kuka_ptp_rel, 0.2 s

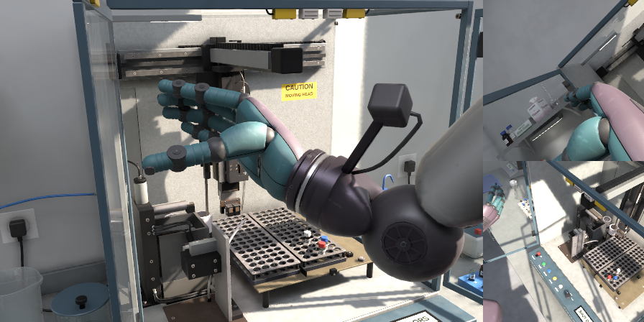R joints -89 3 8 140 16 -73 63, 37 455 418, -42 90 8, 84 36 40, 96, tips 15 -12 123, 21 106 124, 4 106 125, -13 107 122, -28 104 102. Torso joints 811. Camera -308 236 496, 89 36 -28, 37 -93 -3

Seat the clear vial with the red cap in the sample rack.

GRIP(85.7)
SET_index({index_x -4.0, index_y 0.0, index_z 0.0})
SET_middle({middle_x 0.0, middle_y -42.3, middle_z -15.0})
SET_ring({ring_x 0.0, ring_y -42.0, ring_z -6.0})
SET_little({little_x 2.0, little_y -24.0, little_z 7.0})
